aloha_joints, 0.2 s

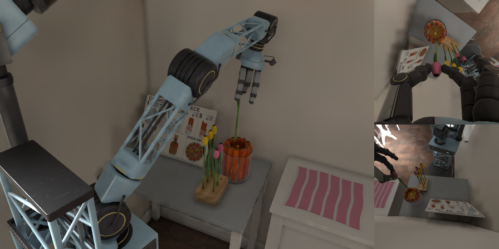R joints 18 35 30 56 -7 99 146, 791 8 1228, -14 15 -98, -74 -67 0, 18, tips 0 -22 176, 30 94 176, 0 19 178, -30 95 176. Torso joints 414. Base. Camera -316 -678 1806, 64 57 -51, 68 -74 2
[0.308, 0.618, 0.524, 0.976, -0.124, 1.729, 2.544, 0.12, 0.000, -0.022, 0.176, 0.030, 0.094, 0.176, 0.000, 0.019, 0.178, -0.030, 0.095, 0.176, 0.414, 0.000, 0.000, 0.000]

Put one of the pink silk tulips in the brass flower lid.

[0.316, 0.615, 0.519, 1.015, -0.121, 1.694, 2.538, 0.02, 0.000, -0.015, 0.173, 0.030, 0.094, 0.176, 0.000, 0.008, 0.174, -0.030, 0.095, 0.176, 0.414, 0.000, 0.000, 0.000]
